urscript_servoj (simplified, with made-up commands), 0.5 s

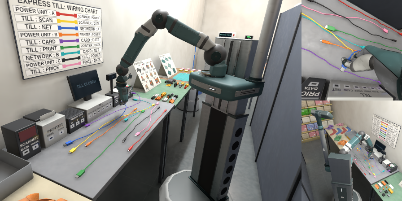R joints 41 56 94 27 -142, 451 -384 877, 15 -62 -77, -12 76 -64, 0, tips 49 52 114, 20 46 120, 5 37 70. Torso joints 752. Base. Camera 842 704 1343, -47 -81 -36, -87 48 5
servoj([0.7169, 0.9694, 1.6364, 0.4692, -2.4797])
rq_move(255)
set_thumb([0.049, 0.052, 0.114])
set_index([0.020, 0.046, 0.120])
set_middle([0.005, 0.037, 0.070])
set_torso([0.752])
set_base([0.000, 0.000, 0.0000])

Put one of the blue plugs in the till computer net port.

servoj([0.7465, 1.0635, 1.4983, 0.4946, -2.8468])
set_thumb([0.041, 0.057, 0.113])
set_index([0.020, 0.044, 0.118])
set_middle([0.006, 0.037, 0.071])
set_base([0.000, 0.000, 0.0001])
